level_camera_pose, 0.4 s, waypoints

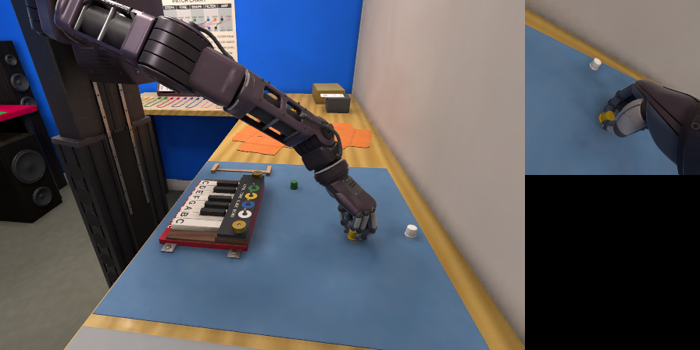R 173 354 443, 0 100 0, 79 0 -62, 12, tips 12 27 104, 20 51 105, 5 52 105, -8 34 54, -18 33 48. Base. Camera 374, -1 46 89, 100 2 0
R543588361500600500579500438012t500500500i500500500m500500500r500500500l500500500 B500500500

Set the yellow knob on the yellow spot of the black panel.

R535574365500600500581500442000t502512496i499493498m500495498r500500497l500501497
